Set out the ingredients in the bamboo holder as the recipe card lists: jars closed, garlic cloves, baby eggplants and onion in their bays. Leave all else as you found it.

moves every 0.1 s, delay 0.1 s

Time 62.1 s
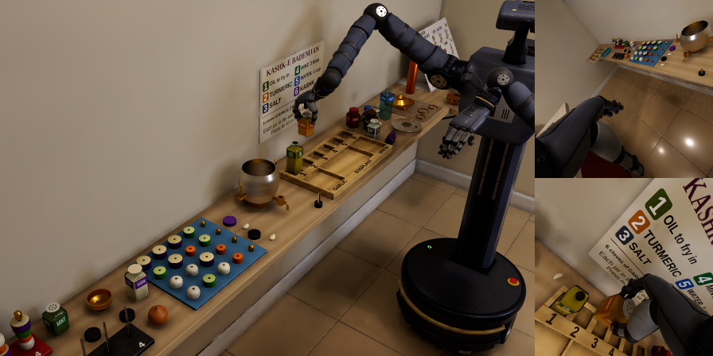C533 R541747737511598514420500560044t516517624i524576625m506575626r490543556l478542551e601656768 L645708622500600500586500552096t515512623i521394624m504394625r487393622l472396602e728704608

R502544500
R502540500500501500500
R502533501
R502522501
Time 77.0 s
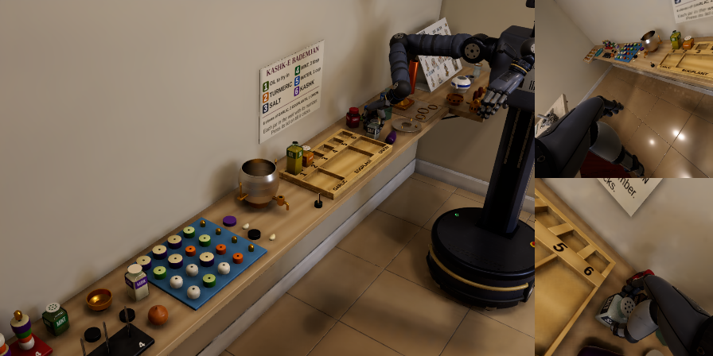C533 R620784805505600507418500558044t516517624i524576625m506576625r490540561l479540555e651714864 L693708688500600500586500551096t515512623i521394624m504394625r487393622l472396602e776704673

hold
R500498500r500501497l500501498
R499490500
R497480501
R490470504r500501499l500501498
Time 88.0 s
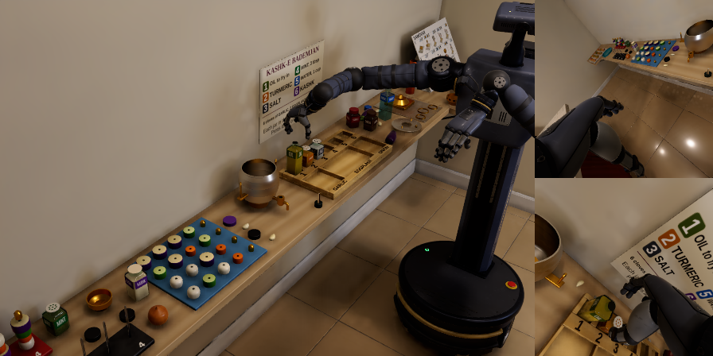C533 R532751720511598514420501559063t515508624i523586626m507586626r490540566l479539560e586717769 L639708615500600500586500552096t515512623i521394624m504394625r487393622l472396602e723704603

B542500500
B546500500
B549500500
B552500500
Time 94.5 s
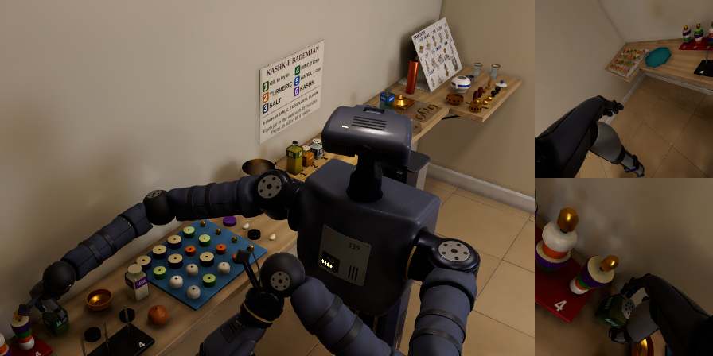C533 R363784524510598514418500557063t515508624i523586626m507586626r490540566l479539560e433725563 L486708415500600500586500551096t515512623i521394624m504394625r487393622l472396602e569704401

R500500500
Rt500504500i500497500m500496500
Rt500505500i500496500m500495500
Ri500496500m500495500
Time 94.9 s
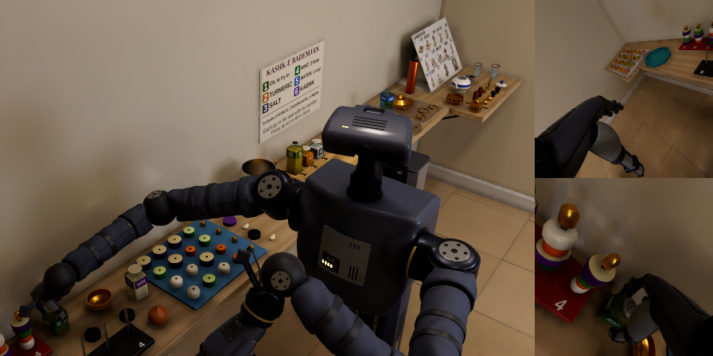C533 R363784524510598514418500557060t515509624i523584626m507584626r490540566l479539560e433725563 L486708415500600500586500551096t515512623i521394624m504394625r487393622l472396602e569704401

Rt500504500i500495500m500495500
Rt500504500i500495500m500494500
Rt500504500i500495500m500494500
Rt500504500i500495500m500494500
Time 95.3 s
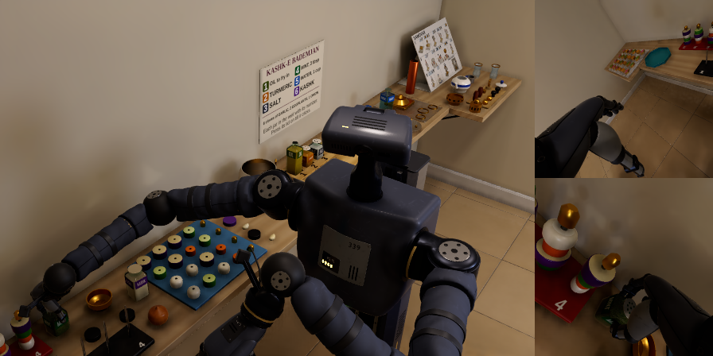C533 R364784524510598514418500557049t515514625i523579626m507578626r490540566l479539560e433725563 L486708415500600500586500551096t515512623i521394624m504394625r487393622l472396602e569704401

Rt500499500i500498500m500500499
Rt500511498i500495499m500494498r500500499l500500499
Rt501524495i499490498m499489496r500500497l500500497
Rt502533492i499485497m499484496
Rr500500497l501500497
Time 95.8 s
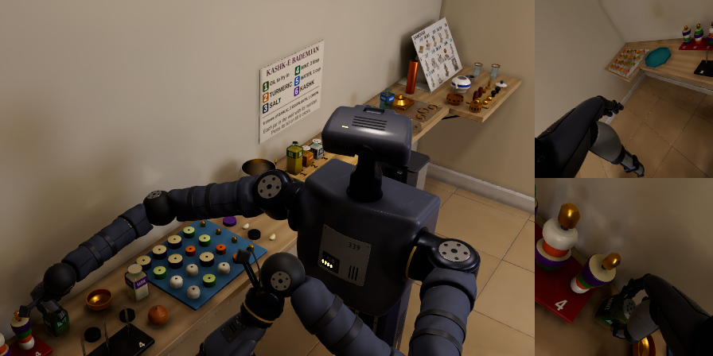C533 R363784524510598514418500557045t515516624i524576625m506576625r490540564l479539558e433725563 L486708415500600500586500551096t515512623i521394624m504394625r487393622l472396602e569704401

Rt503532491i499483496m500483495r500500497l501501498
Ri498484497l501501498
Rr500500497l500500498
R501498500
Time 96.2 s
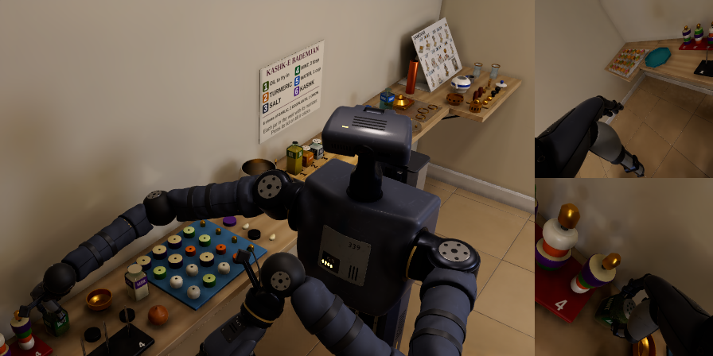C533 R364784524510598514418500557044t515517624i524576625m507576625r490540561l479540555e433725563 L486708415500600500586500551096t515512623i521394624m504394625r487393622l472396602e569704401

R502490500m499483495r500501497l500500498
R503480499
R507468498500501500500
R512459496t502531492r499501498l500501498
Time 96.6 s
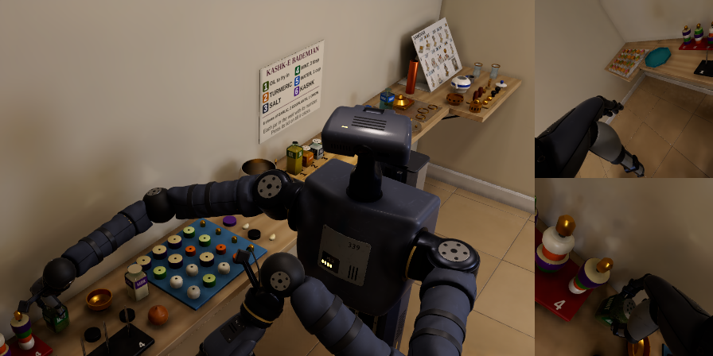C533 R365778523510598514418500557044t515517624i523576625m507576625r490541558l479540553e433723564 L486708415500600500586500551096t515512623i521394624m504394625r487393622l472396602e569704401

R514455495500501500500
R514454495500502500500
R514453494r500501499l500501499
R515454494500501499500e497485499
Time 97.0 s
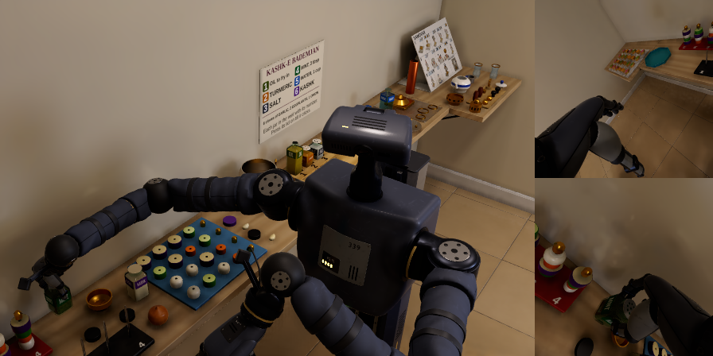C533 R370759521510599514419500559044t515517624i523576625m507576625r490542556l478541551e432717567 L486708415500600500586500551096t515512623i521394624m504394625r487393622l472396602e569704401

R514457495500501499500e497482499
R512461495e497478499
R510470496500501500500e497473500
R507479498e498476501
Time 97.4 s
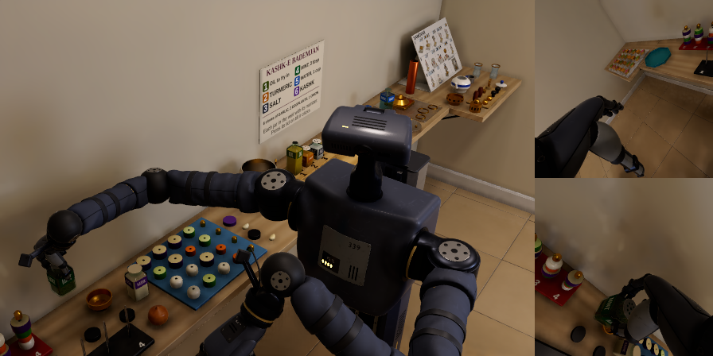C533 R376741519510599514420500560044t515517624i523576625m507576625r490543556l478542551e431709566 L486708415500600500586500551096t515512623i521394624m504394625r487393622l472396602e569704401

R503489499e499486500
R501496500
hold
hold
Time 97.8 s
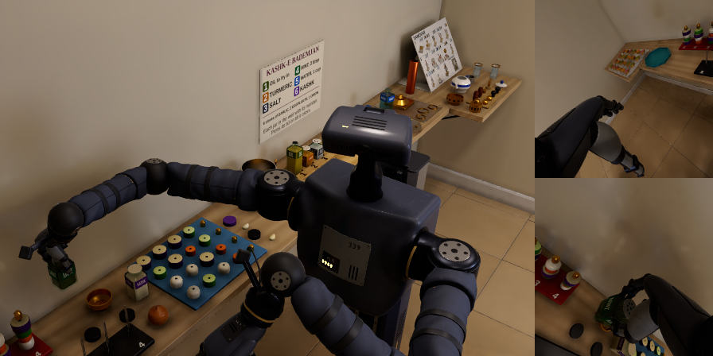C533 R378737519510599513420500561044t515517624i523576625m507576625r490543556l478542551e431703567 L486708415500600500586500551096t515512623i521394624m504394625r487393622l472396602e569704401

hold
B498500500
B495500500
B491500500
B486500500
